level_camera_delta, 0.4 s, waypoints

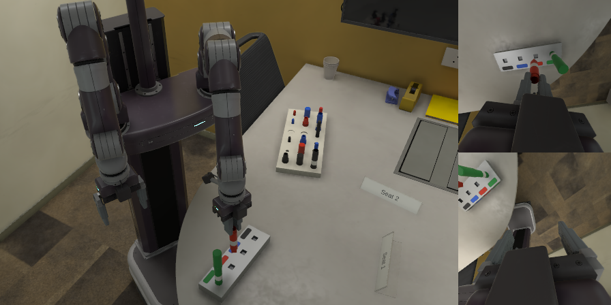R -283 866 776, 0 100 0, -84 0 -54, 94. L -5 967 800, 1 100 0, -81 0 -58, 18. Base. Camera 1184, -1 65 76, 100 1 0

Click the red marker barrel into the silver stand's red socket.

R500500500 L496541502500547502482 B500500500
